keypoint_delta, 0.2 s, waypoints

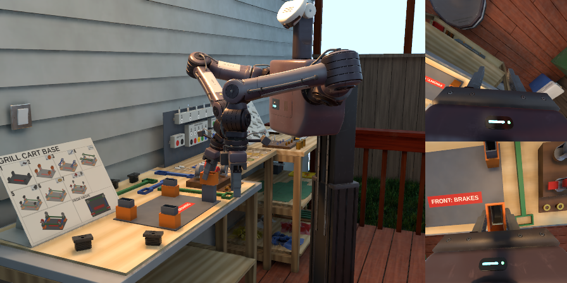R -20 444 1714, -30 94 15, 44 0 90, 37. L 66 369 1252, 0 100 0, 8 0 -100, 52. Base. Camera 564, 0 18 98, 100 0 0

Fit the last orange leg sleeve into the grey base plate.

R500529501503500503496500494 L499500500501500500503500500 B500500500
